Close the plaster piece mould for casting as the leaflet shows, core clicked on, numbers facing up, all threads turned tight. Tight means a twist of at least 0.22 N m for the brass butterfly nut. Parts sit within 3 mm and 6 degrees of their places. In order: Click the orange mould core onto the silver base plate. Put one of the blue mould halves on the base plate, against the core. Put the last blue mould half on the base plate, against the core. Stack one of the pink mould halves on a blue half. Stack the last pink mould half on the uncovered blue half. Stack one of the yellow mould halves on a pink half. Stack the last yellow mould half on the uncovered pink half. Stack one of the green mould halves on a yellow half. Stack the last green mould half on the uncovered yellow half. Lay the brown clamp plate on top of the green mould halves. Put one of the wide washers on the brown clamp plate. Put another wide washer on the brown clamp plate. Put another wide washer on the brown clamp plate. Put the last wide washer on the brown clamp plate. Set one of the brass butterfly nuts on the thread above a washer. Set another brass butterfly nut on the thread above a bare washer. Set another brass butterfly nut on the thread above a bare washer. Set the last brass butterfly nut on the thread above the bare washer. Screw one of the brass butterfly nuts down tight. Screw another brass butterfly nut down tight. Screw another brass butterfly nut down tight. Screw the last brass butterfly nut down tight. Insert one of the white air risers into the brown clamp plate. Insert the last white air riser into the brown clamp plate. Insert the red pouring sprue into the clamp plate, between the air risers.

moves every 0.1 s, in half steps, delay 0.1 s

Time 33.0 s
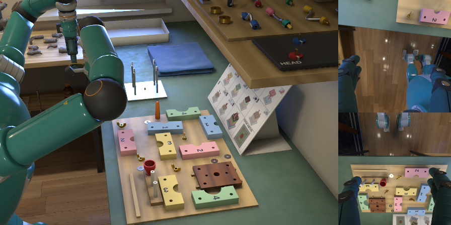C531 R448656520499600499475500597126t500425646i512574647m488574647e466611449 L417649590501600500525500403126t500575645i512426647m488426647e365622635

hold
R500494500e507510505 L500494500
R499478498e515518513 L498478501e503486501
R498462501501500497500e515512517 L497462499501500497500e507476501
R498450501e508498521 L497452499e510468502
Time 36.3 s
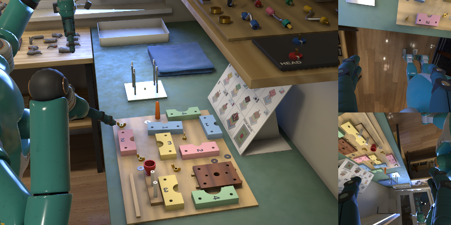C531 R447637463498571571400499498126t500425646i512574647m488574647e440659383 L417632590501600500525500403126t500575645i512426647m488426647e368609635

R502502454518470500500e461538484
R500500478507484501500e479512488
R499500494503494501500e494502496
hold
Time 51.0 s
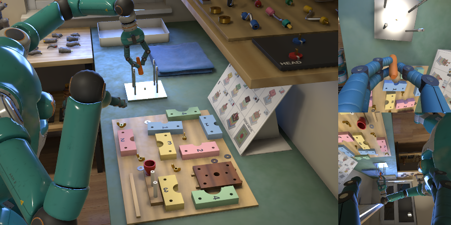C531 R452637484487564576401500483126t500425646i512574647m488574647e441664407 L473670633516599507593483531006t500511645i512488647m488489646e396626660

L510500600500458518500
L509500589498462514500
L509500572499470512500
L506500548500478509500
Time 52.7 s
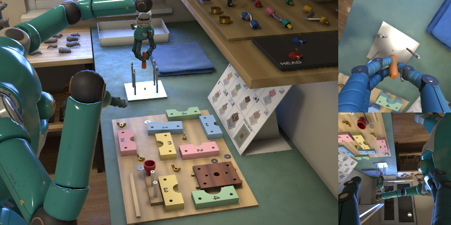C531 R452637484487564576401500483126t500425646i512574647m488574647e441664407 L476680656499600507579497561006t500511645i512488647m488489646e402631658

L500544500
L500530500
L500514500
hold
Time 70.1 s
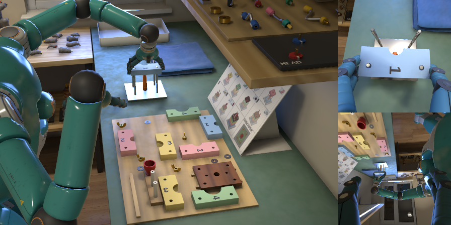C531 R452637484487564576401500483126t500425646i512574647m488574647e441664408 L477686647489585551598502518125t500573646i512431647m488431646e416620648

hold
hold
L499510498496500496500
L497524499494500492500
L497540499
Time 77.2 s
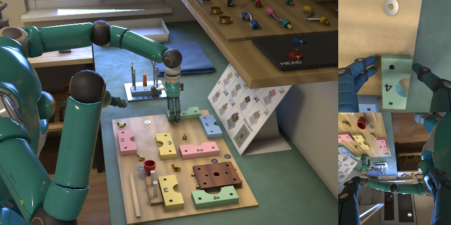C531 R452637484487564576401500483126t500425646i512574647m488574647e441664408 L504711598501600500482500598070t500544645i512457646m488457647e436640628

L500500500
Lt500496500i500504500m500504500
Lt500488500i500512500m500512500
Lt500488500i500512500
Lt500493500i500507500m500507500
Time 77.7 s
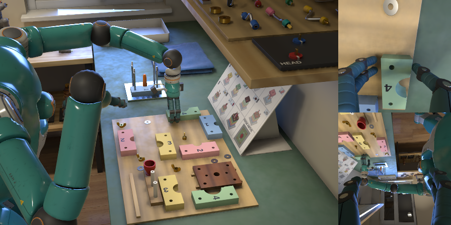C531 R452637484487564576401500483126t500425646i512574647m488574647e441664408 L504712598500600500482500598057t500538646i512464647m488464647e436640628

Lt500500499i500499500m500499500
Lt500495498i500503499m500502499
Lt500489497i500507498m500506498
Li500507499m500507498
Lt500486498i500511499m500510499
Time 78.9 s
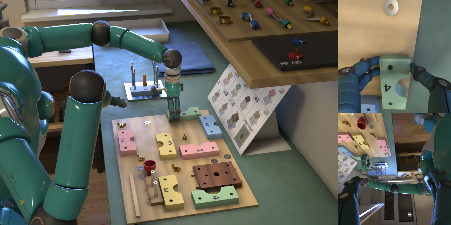C531 R452637484487564576401500483126t500425646i512574647m488574647e441664408 L503712598501600500482500598050t500534645i512467647m488467647e435640629

L466498495
L470500495
L480500496t500490498i500508499m500508499
Lt500497500i500503500m500503500
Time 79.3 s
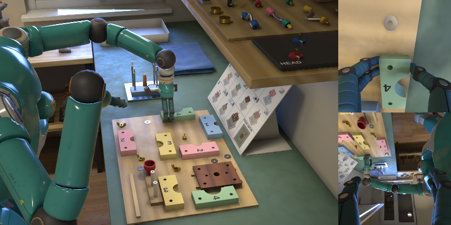C531 R452637484487564576401500483126t500425646i512574647m488574647e441664408 L497711597501600500482500598050t500534645i512467647m488467647e432639633

Lt500501500i500499500m500499500
Lt500502500i500498500m500498500
L500500500t500503500i500497500m500497500
Lt500504500i500496500m500496500
Lt500508500i500493500m500492500
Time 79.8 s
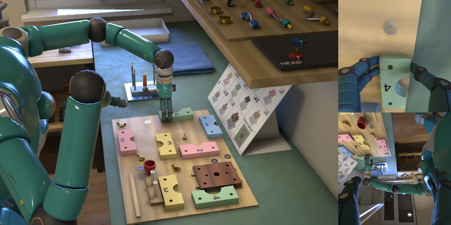C531 R452637484487564576401500483126t500425646i512574647m488574647e441664408 L497711597501600500482500598056t500537646i512464647m488465647e432639633

hold
Lt500504500
Li500498500
hold
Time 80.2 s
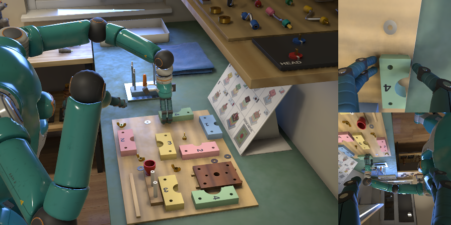C531 R452637484487564576401500483126t500425646i512574647m488574647e441664408 L497711597501600500482500598069t500544646i512458647m488458647e432639633

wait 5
L502492499500502500500
L505484497500510500500t500504500i500496500m500496500
L513478494499526503500t500513500i500487500m500487500
L520476490499544507500t500520500i500479500m500480500
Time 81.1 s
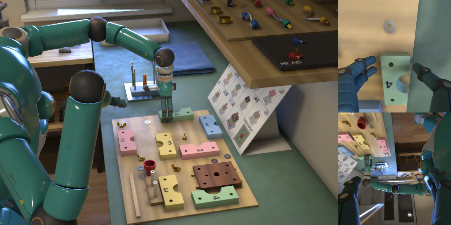C531 R452637484487564576401500483126t500425646i512574647m488574647e441664408 L498708596500600500491500600078t500548646i512453647m488453647e433638632

L531478487501562511500t500526499i500479500m500479500
L539484483502578513500t500523497i500478497m500478497
L541490480504588513500t500516496i500482496m500482496
L541492480508590512500t500508498m500488497
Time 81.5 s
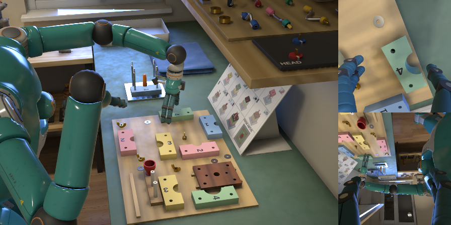C531 R452637484487564576401500483126t500425646i512574647m488574647e441664408 L506705593491600504546501589126t500576644i512426645m488427645e441637618

L541492480510590511500
L541492480512590510500t500502500
L540492478514590506500
L539492479515592504500
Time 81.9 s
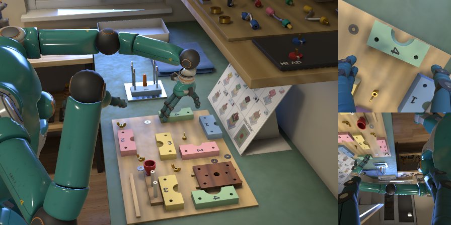C531 R452637484487564576401500483126t500425646i512574647m488574647e441664408 L514703588491598519592501540126t500580643i512421644m488421644e447638596

L539490480514592502500
L538492481513590500500
L538492481513590496500
L538494481514590493500
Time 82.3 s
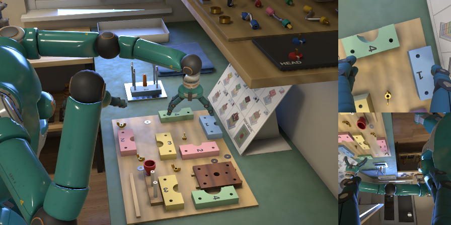C531 R452637484487564576401500483126t500425646i512574647m488574647e441664408 L523701584509595530596500472126t500581643i512421644m488421644e448636592

L536492482513590491500
L536492482511588490500
L535494485508586489500
L533498486506582490500
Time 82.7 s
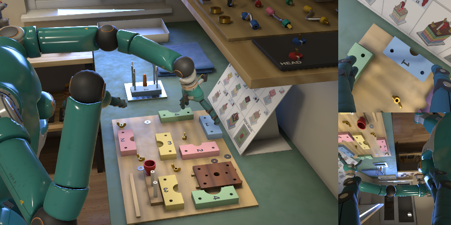C531 R452637484487564576401500483126t500425646i512574647m488574647e441664408 L532699580535591524557500418126t500581643i512421644m488421644e447633602

L528504488504568491500
L521510492503550492500
L513514496500530496500
L505512497498514496500
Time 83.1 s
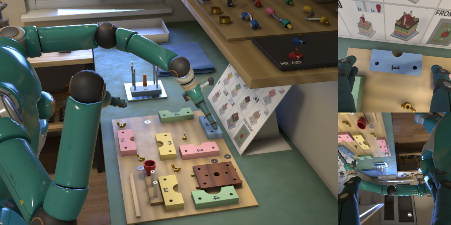C531 R452637484487564576401500483126t500425646i512574647m488574647e441664408 L537701578546588510521500402126t500581643i512421644m488421644e445635607

L502508499499504498500
L500502500
hold
hold
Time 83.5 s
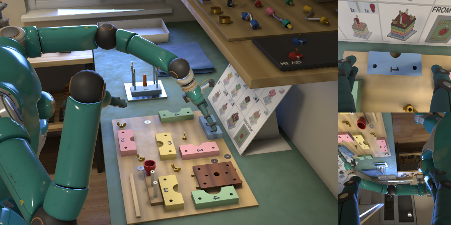C531 R452637484487564576401500483126t500425646i512574647m488574647e441664408 L537702578547588509519500402126t500581643i512421644m488421644e445636608

L499512503
L499526503
L498538501500502500500
L498538501
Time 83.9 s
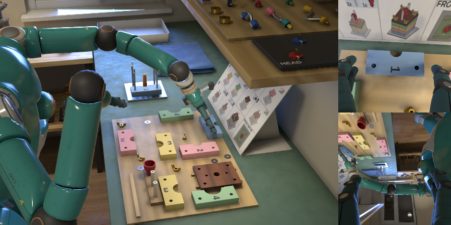C531 R452637484487564576401500483126t500425646i512574647m488574647e441664408 L537707578547588509518500402126t500581643i512421644m488421644e445638608

L498532501
L500520500t500492503i500503502m500505503
Lt500491503i500511503m500513503
Lt500491502i500512503
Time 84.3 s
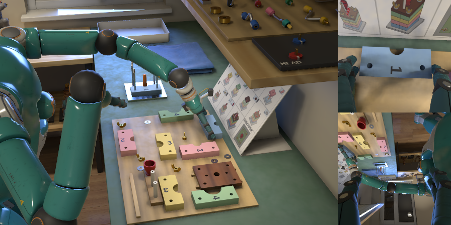C531 R452637484487564576401500483126t500425646i512574647m488574647e441664408 L537711578547588509518500402126t500576645i512424645m488425646e445641607

Lt500503499m500505501
Lt500499501i500504502m500504502
Lt500484506i500513504m500514504
Lt500467508i500523505m500524505
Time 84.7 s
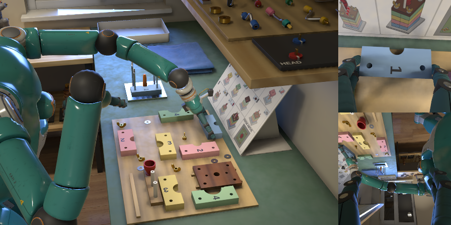C531 R452637484487564576401500483126t500425646i512574647m488574647e441664408 L537711578547588509518500402126t500576645i512431647m488431647e445641607

Lt500463507i500527504m500528504
L500500500t500461507i500529503m500531503
L500490500502500499500i500530503
L498476501502496499500t500463506
L494460505500486500500
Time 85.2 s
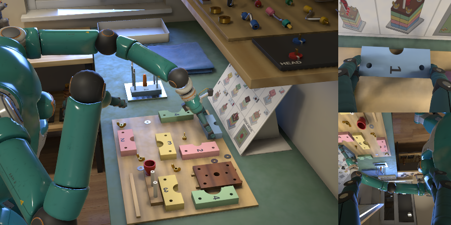C531 R452637484487564576401500483126t500425646i512574647m488574647e441664408 L537710578548587509518500402125t500574646i512432647m488432647e445639608

L484450512500474500500
L469450522502454499500
L456458529500434500500
L450468534501420502500e501468488
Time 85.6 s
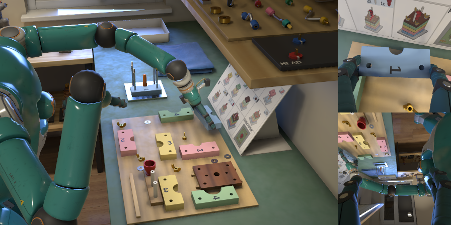C531 R452637484487564576401500483126t500425646i512574647m488574647e441664408 L531700582544587521544500410125t500574646i512432647m488431647e444632610

L444474541501412502500e505474482
L443478542501410502500
L444478544501408502500
L443478542503408501500
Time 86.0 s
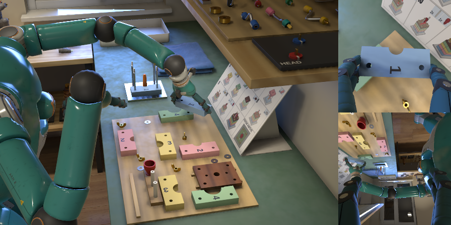C531 R452637484487564576401500483126t500425646i512574647m488574647e441664408 L519695591521588543590500456125t500574646i512432647m488431646e445628606

L444478544503408501500
L442478545501408502500
L443478546500408500500
L444478548500408500500
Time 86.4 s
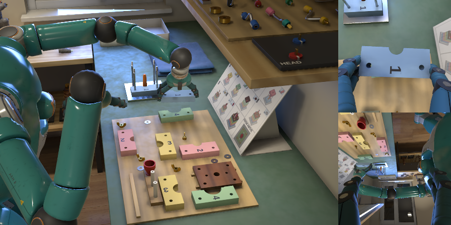C531 R452637484487564576401500483126t500425646i512574647m488574647e441664408 L505690601488588547597500524125t500574646i512432647m488431646e445628607

L444478548501410502500e493492521
L448478553501410502500e492482524
L457478557500410500500e490486529
L466478566500410500500
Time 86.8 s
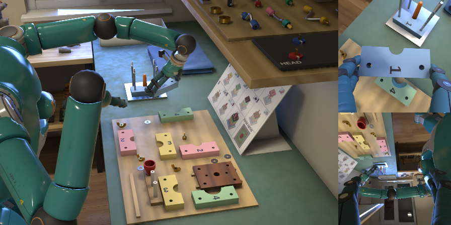C531 R452637484487564576401500483126t500425646i512574647m488574647e441664408 L493685612461588528559500581125t500574646i512432647m488431646e443626613

L471478572501410502500
L476480572501412502500
L477482570501416502500
L479484562500428500500
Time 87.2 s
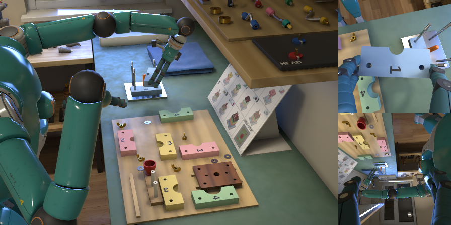C531 R452637484487564576401500483126t500425646i512574647m488574647e441664408 L487681627451587497494500600125t500574646i512432647m488431646e441628618

L483482551502440499500e492492520
L484486544501448502500e490496516
L486486540500452500500e491502518
L488490530500464500500e492504515
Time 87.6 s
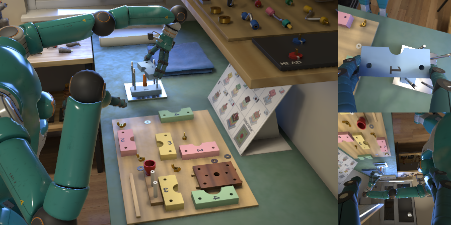C531 R452637484487564576401500483126t500425646i512574647m488574647e441664407 L483678637457587476451500587125t500574646i512432647m488431646e439628622

L493492521500476500500
L495498516500480500500m500532504
L493494517500480500500e490496521
L494492519500478500500e487486522
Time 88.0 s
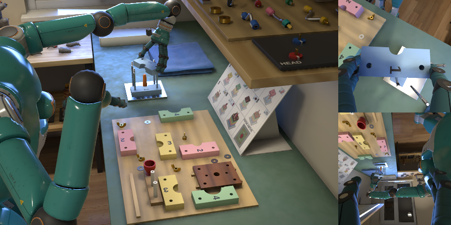C531 R452637484487564576401500483126t500425646i512574647m488574647e441664408 L482676642463587468435500576125t500574646i512432647m488432647e437629625

L494494519500478500500e487484522
L493496517500478500500e487484522
L492490524500470500500e477476529
L481486547500444500500e451458562
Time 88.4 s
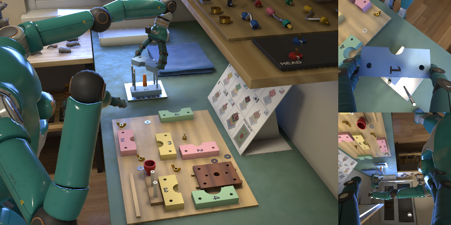C531 R452636484487564576401500483126t500425646i512574647m488574647e441664408 L481675646470588462422500563125t500574646i512432647m488432647e433625631

L473486567500422500500e419450585
L473478571499414498500e402454586
L475490562500420500500
L483500546500438500500
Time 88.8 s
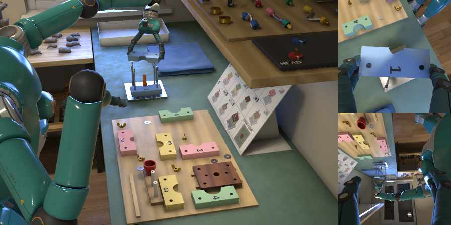C531 R452637484487564576401500483126t500425646i512574647m488574647e441664408 L476672660495587451401500510125t500574646i512432647m488432647e414615648

L487510533500458500500
L492518520500476500500
L497516508500490500500
L498508501
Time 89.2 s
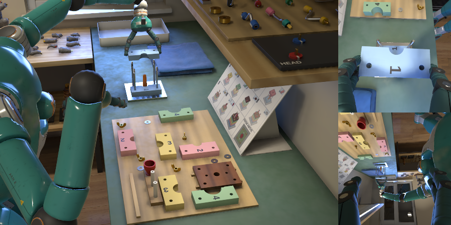C531 R452637484487564576401500483126t500425646i512574647m488574647e441664408 L474675666509587452402500482125t500574646i512432647m488432647e407614652

hold
L500498500
hold
hold
L498498501498500496500
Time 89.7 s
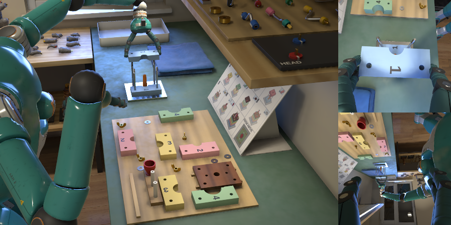C531 R452637484487564576401500483126t500425646i512574647m488574647e441664408 L474676666509587452402500482125t500574646i512432647m488432647e407614653

L496498502497498495500
L496500502497498495500
L498502501496500497500
L498506501
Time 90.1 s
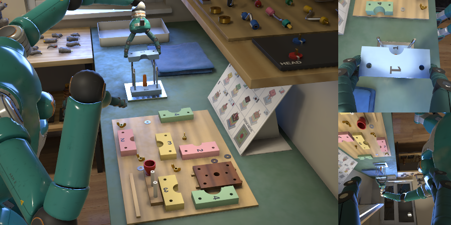C531 R452637484487564576401500483126t500425646i512574647m488574647e441664408 L473676666512586450402503481125t500574646i512432647m488432647e405614654

L500512500
L500518500
L500522500
L498522501
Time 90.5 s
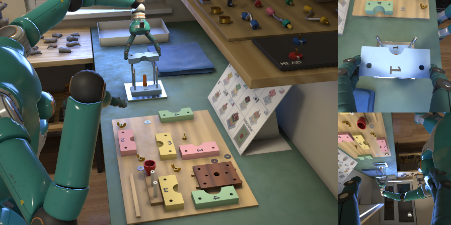C531 R452637484487564576401500483126t500425646i512574647m488574647e441664408 L473679666512586450402503481125t500574646i512432647m488432647e405616654

L498524501
L498526501
L500524500
L498514501t500464506i500529503m500533503
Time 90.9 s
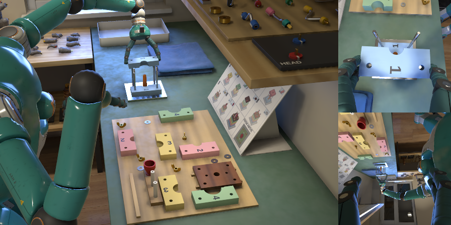C531 R452637484487564576401500483126t500425646i512574647m488574647e441664407 L473685666512586450402503481125t500574646i512432647m488431647e406619654

hold
hold
L499512503504500503500
L499526503505500506500
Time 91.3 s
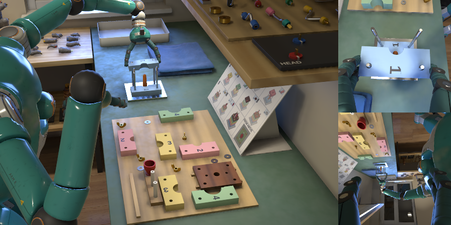C531 R452637484487564576401500483126t500425646i512574647m488574647e441664408 L473686666512586450402503482125t500574646i512432646m488432646e406619654

L499542503505500506500t500465506i500528504m500532504
L499552503
L499556503t500466506i500527504
L499556503
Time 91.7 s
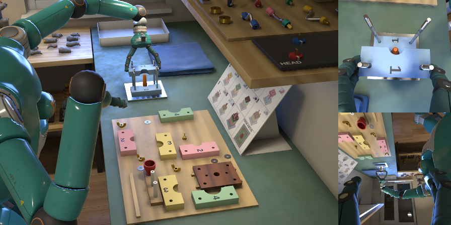C531 R452637484487564576401500483126t500425646i512574647m488574647e441664407 L473696666509588452402500482125t500574646i512432646m488432646e409624653

L499556503
L497554504
L499542503
L498528501
